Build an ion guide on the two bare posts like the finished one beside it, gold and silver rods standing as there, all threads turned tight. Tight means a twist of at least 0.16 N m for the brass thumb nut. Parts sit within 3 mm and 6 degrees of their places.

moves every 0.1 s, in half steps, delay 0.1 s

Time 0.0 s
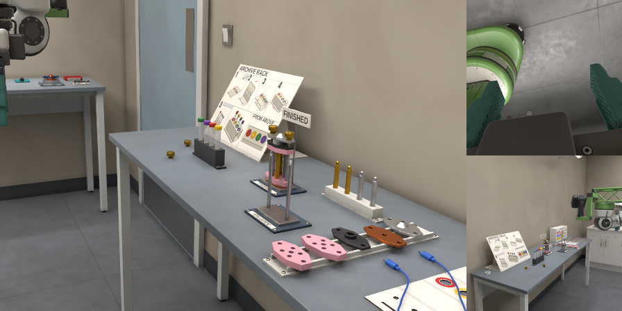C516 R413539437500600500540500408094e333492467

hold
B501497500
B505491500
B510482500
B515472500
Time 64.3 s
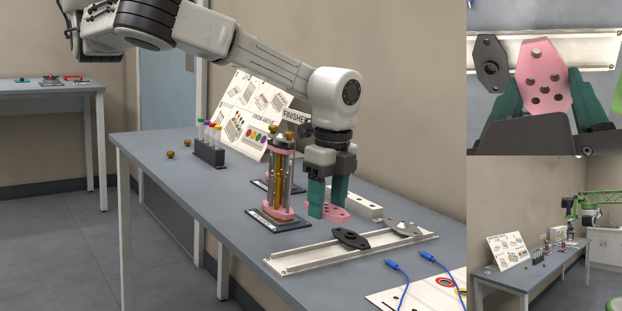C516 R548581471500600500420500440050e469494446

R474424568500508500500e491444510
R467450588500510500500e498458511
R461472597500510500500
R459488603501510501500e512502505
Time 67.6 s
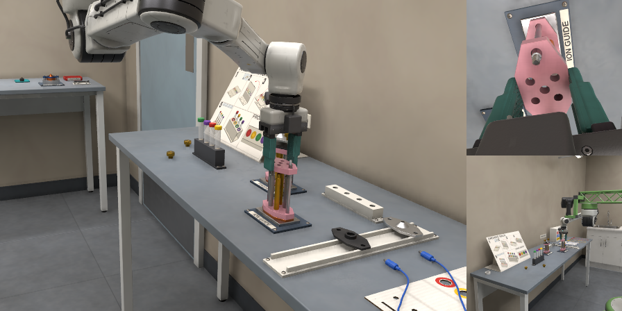C516 R530580514500600500411500454050e478493452

R500510500
R500510500e503500503
R500510500
R500510500
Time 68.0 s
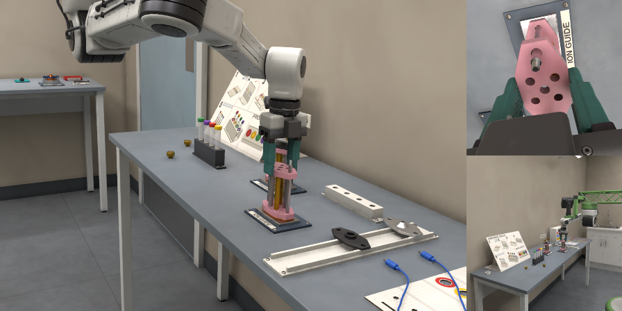C516 R530582514500600500411500454050e479494452

R500508500
hold
hold
R499500501501500499510
hold
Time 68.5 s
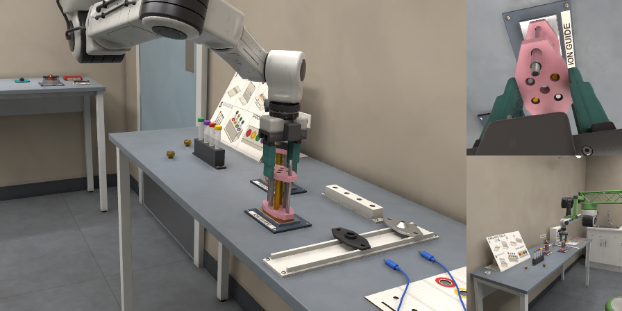C516 R530583514500600500411500454050e479495452

R500500500500500500500
hold
R499500499
hold
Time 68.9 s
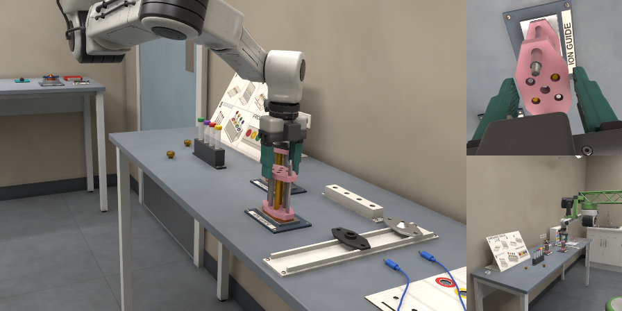C516 R530584514500600500411500454060e479495452

hold
hold
R500476500
R501450499
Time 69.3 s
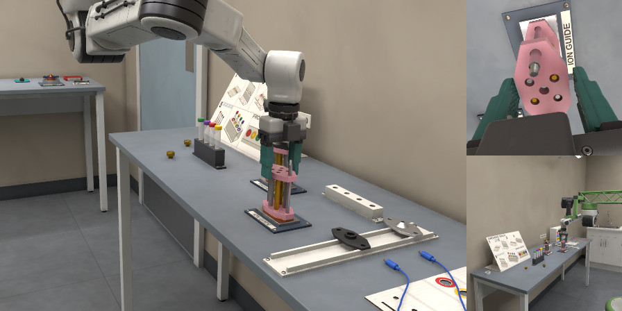C516 R530582514500600500411500454060e478494452

R509428490
R523420478500500500503e483450504
R543442458500502500500e489466503
R561476441e501498501
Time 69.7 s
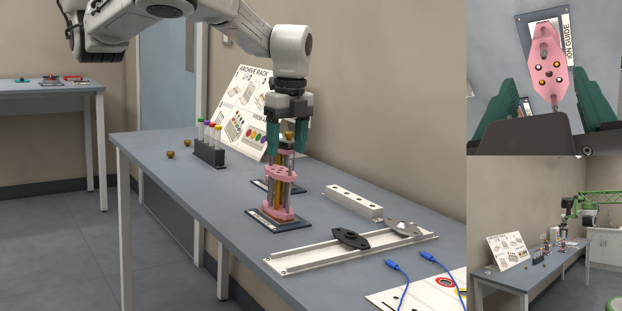C516 R535568510501600500411501454063e475485452

R570512434e513524501
R570532434500502500500e520534502
R569544433e526542504
R567546434499502499500e529546507
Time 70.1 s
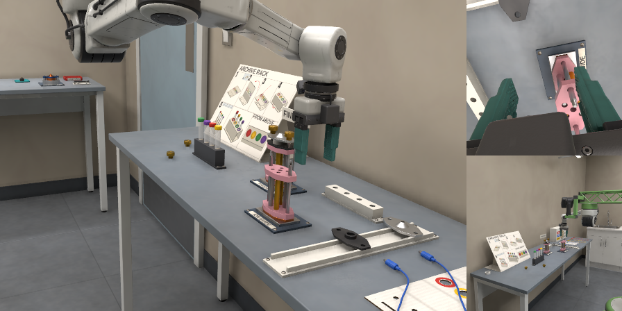C516 R550573496500600501411500455063e479492452

R565552437499502499500e529546510
R559560443499502499500e532550512
R546570458e528554511
R531578471e525554511
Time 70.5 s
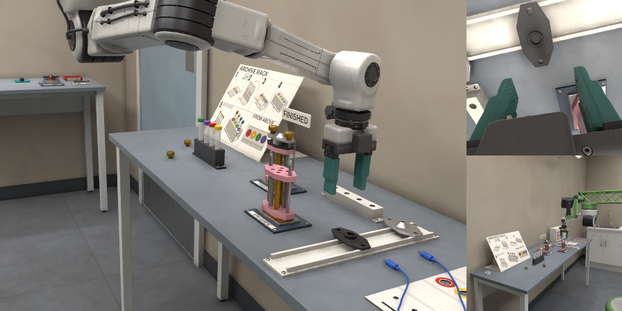C516 R562585484500600500410500457063e485502455

R516568485e515542508
R508550494
R501532499500502500500
R500518500
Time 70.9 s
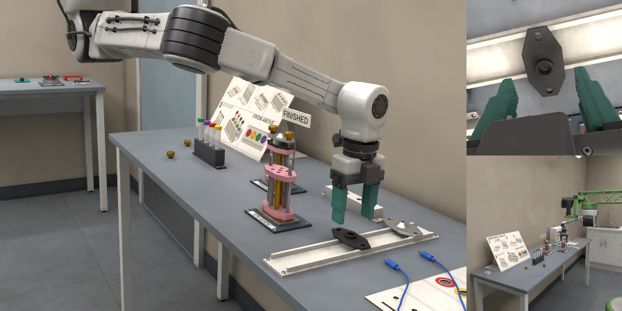C516 R565596482500600500410500457063e487510456

R499508501
hold
hold
hold
R499516499
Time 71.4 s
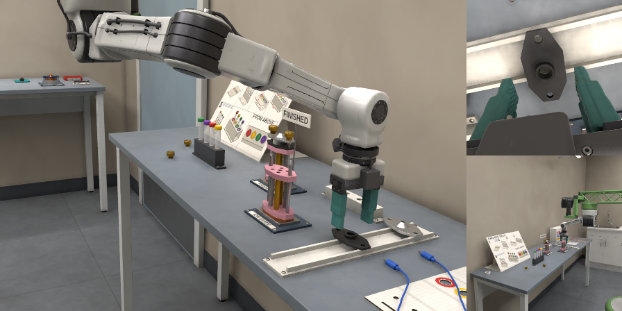C516 R565598482500600500410500457063e487510456

R499532499
R500538500
R501530501500500500460
R500520500500500500460
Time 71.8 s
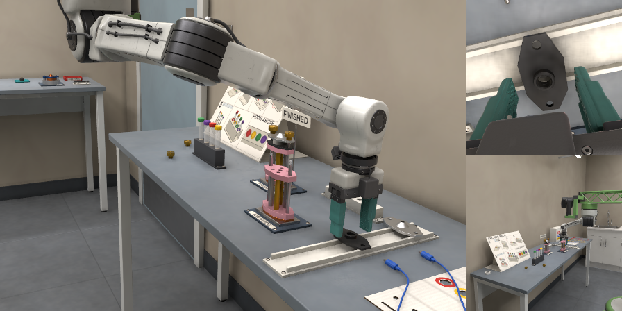C516 R565604482500600500410500457063e488515457

R500510500500500500460
R500504500
R500500500499500499460
R500500500499500499460
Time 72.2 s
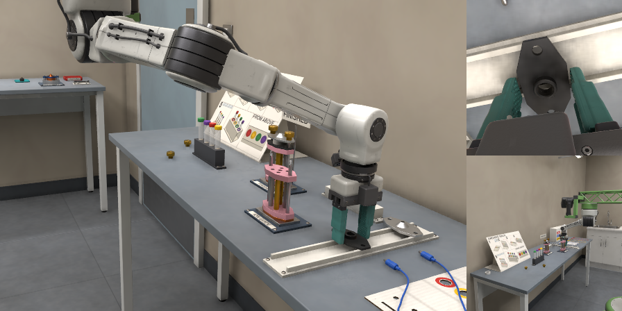C516 R565606482500600500410500457050e488516457

R500500500500500500490
R500500500500500500490
R500500500500500500490
hold
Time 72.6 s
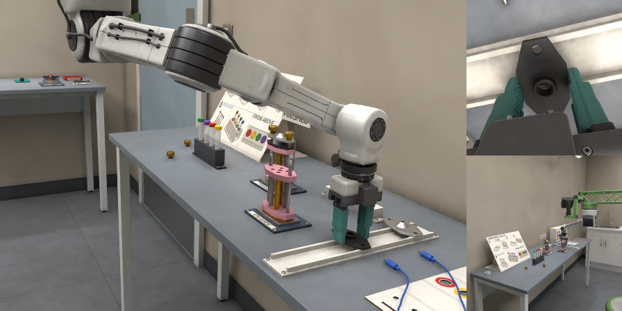C516 R565606482500600500410500457050e488516457

hold
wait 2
R499474499e496480496
R499446499e494462492
R500416500e488446492
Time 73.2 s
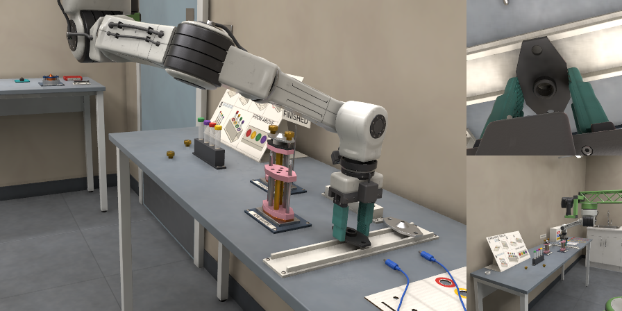C516 R564601482500600500410500457050e487512456

R500400503e491442495
R493392507e484436494
R484394515e477432493
R466408532500498500500e473436492
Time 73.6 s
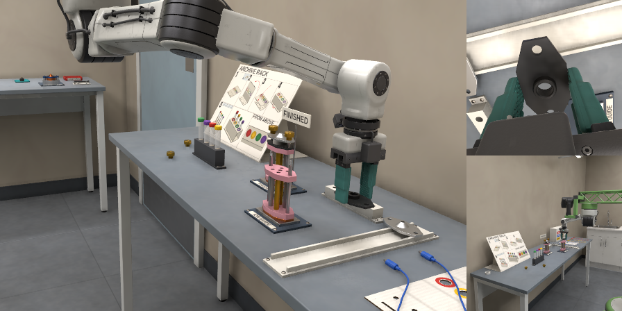C516 R563579484500600500410500457050e484499455

R449422548e470440492
R435448563501498501500e470452492
R427470572501496501500e473464492
R422486575e477474493
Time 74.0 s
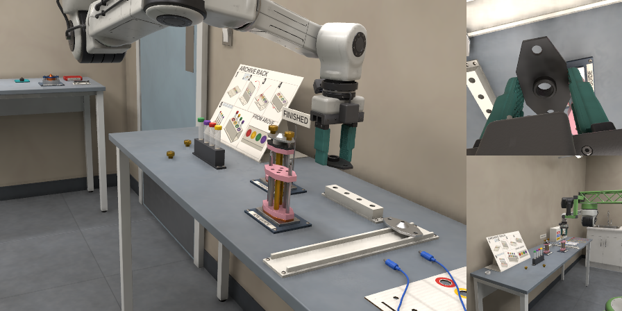C516 R550567496501600500411500455050e478488453

R421492577e481474497
R425494575501498501500e489478501
R430496569e495482503
R449508551501498501500
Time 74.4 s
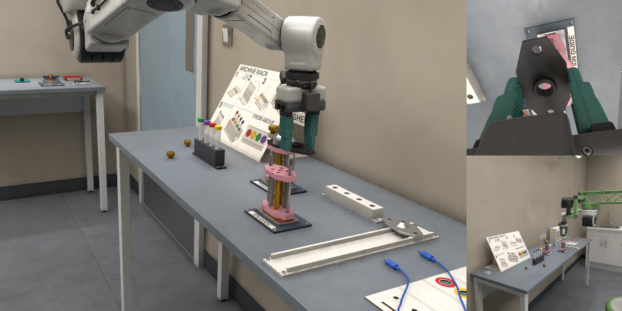C516 R534566511500600500411500454050e475483453

R468518533
R484520515
R496516504
R500510500
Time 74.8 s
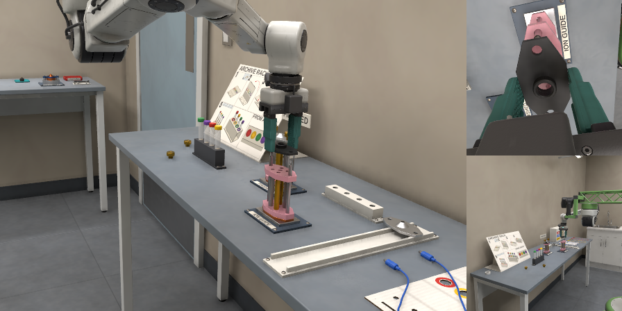C516 R530570515500600500411500454050e476485453

hold
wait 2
R500502497
R501508496
R501510496
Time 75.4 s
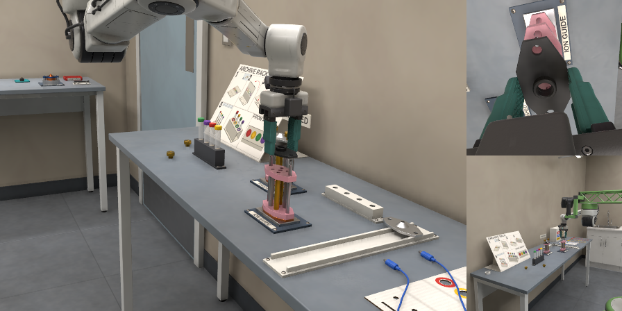C516 R530571515500600500411500454050e476486452

R500510500
R500510500
R500512500
R500512500
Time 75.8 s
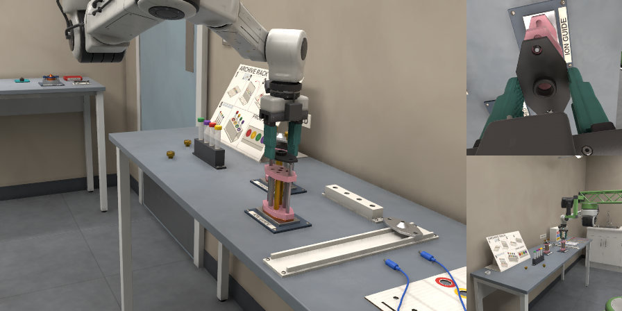C516 R530573514500600500411500454050e477488452

R499512501
R499510501
R500510500
R500510500
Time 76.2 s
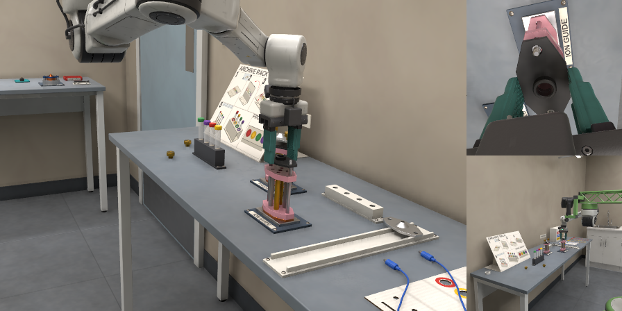C516 R530576515500600500411500454050e477490452

R500512500
R500512500
R500510500
R500510500
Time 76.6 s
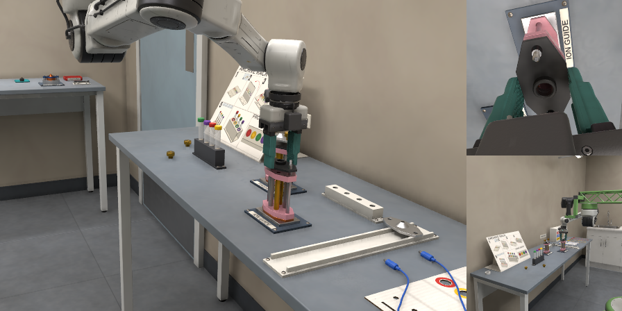C516 R530578515500600500411500454050e478492452

R500510500
R499510499e501500501
hold
R500500500
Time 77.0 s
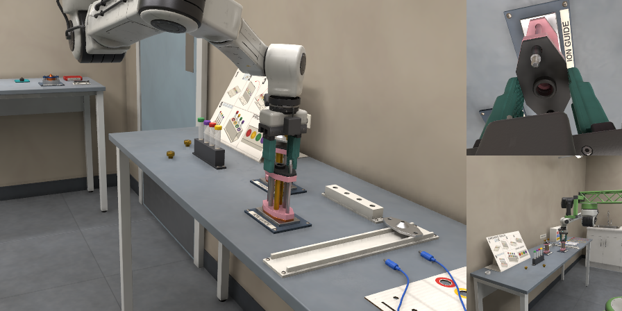C516 R530580514500600500411500454050e478492452

hold
hold
R500500500500500500511
hold
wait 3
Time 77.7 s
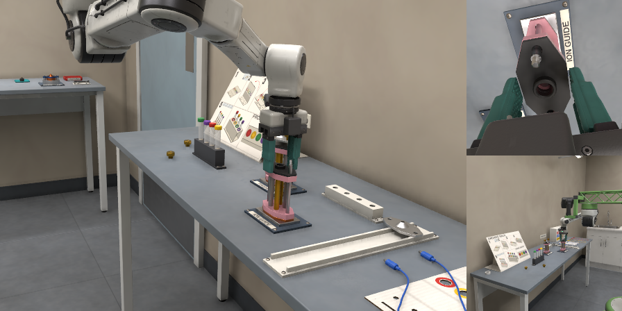C516 R530580514500600500411500454061e478492452

hold
R500474500
R500450500
R499442499
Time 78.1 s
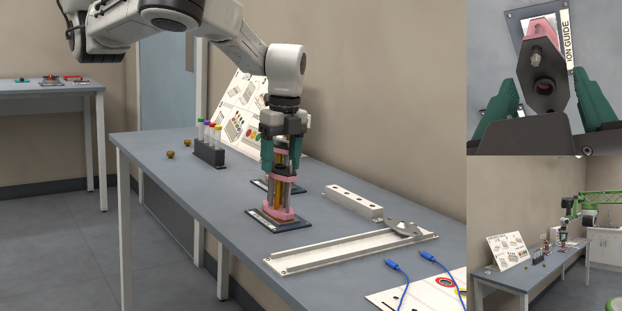C516 R530577514500600500411500454061e477489452

R500452500
R500470500
R500488500
hold
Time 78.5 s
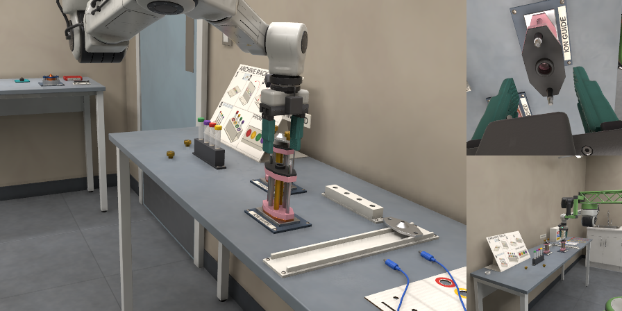C516 R530569514500600500411500454061e475485452

hold
hold
hold
B500506500
B501516500
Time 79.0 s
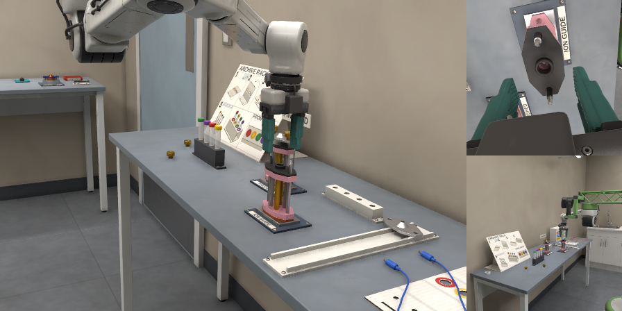C516 R530569515500600500411500454061e475485453

B502528500
B502538500
B502547499
B503553500
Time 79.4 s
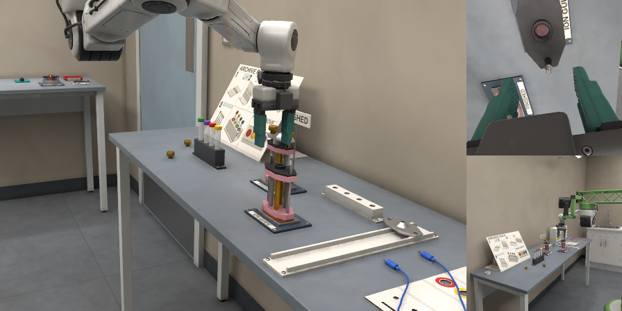C516 R524569530500600500411500454061e469485468

B503558500
B503561500
B503562499
B504560500
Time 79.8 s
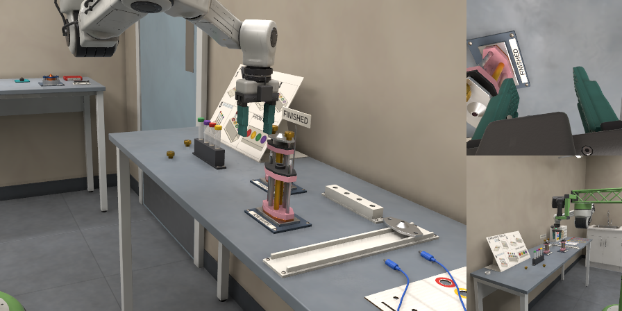C516 R515569555500600500411500454061e460485493

B503556500
B503550500
B502541500
B502532500
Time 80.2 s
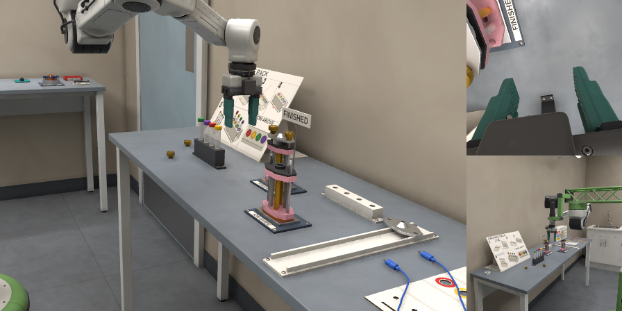C516 R507569576500600500411500454061e452485514

B501521500
B500510500
hold
hold
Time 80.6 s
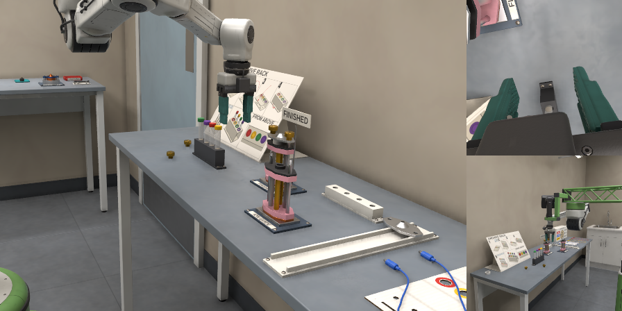C516 R505569581500600500411500454061e450485519

hold
hold
R498476511
R496458529500498500497e508488509
R492464563499496499500e531494522
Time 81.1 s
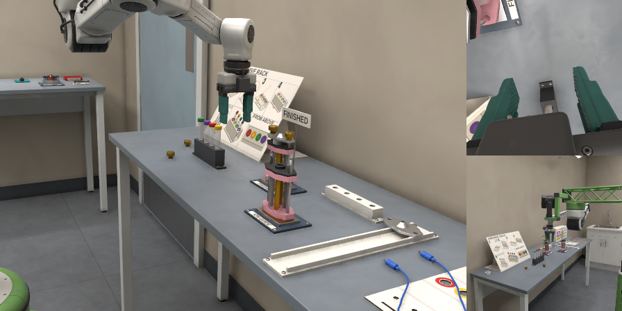C516 R505566583500600500411500454061e451483520

R488484594496494499500e559494542
R488494613496492499500e576488562
R486498614497492497500
R485498613499492499500
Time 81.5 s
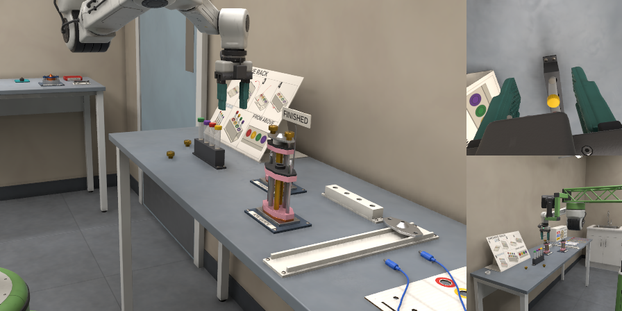C516 R502562602501600498414499450058e465482532

R486498614499492499500
R486498614497494497500e570498590
R486498614497494497500e563494597
R485498613499492499500e557496602
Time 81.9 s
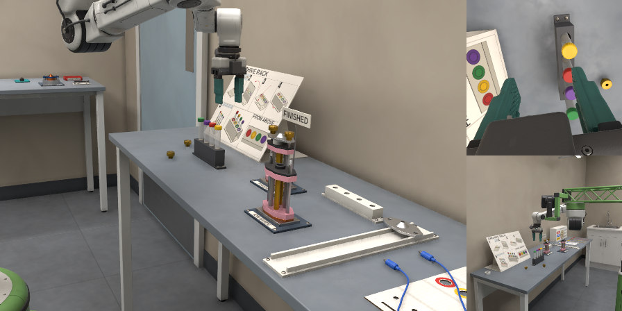C516 R499562626503600495416500445058e479481551

R485498613499492499500e551502605
R486498614497492497500e546504608
R486498614497492497500e539506613
R485498613499494499500e530506613
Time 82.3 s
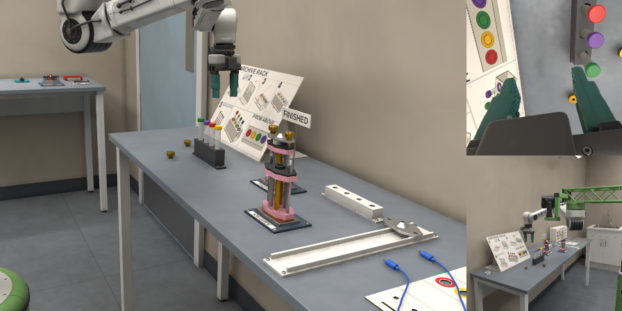C516 R496562651504600493420500440058e489482574

R484498614499494499500e523508612
R486498614498492496500e515510615
R486498614498492496500e506510613
R485498613499492499500e499514615
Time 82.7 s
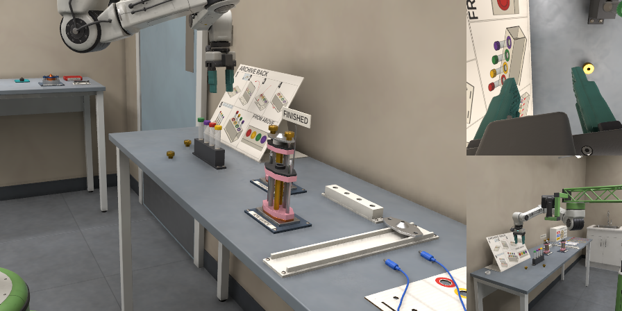C516 R493562675507599492423500436058e492484599

R485498613499492499500e492516614
R486498614498492496500e485518613
R486498614498494496500e478520612
R486498614498494496500e469520612
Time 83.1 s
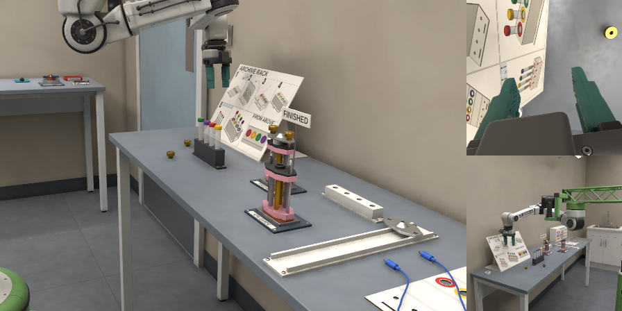C516 R490561699508599490426500432058e489488623

R488500613497492497500e461524613
R486502614497492497500e452530610
R486510611498492496500e444532608
R487532601500494497500e440542602
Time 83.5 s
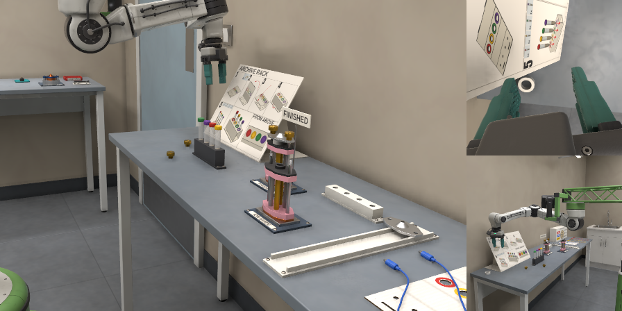C516 R486562723510599488430499429058e479494647

R489556590500494497500
R495584563
R496604537
R501612514501498499500e483564519
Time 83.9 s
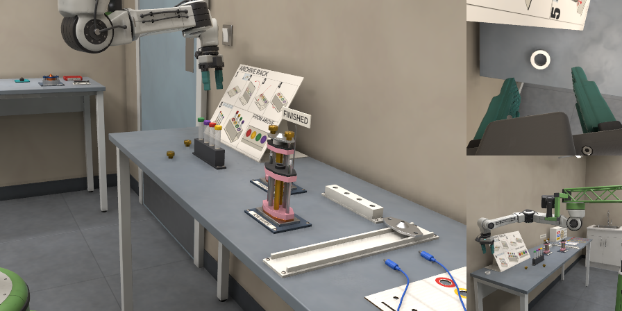C516 R484575739512599488432499426058e468507662

R500606503e489558512
R501586499e493550505
R501566499e493540505
R501542499e495524503
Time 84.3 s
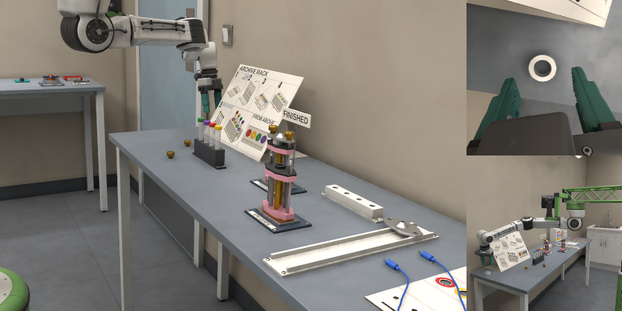C516 R484596740512599488433500426058e466518664

R500522500
R500508500
hold
hold
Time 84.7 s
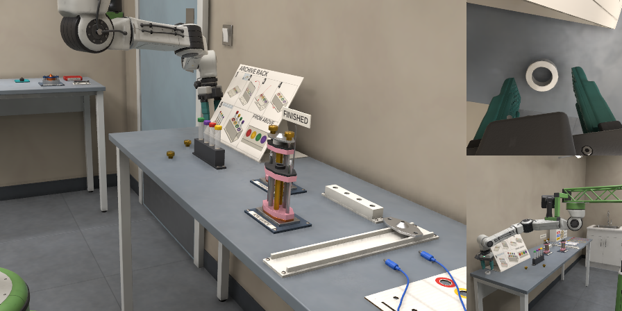C516 R484600740513599488433500426058e465520665

hold
R500498500504496504500
R500496503506490508500
R503498503511484512500
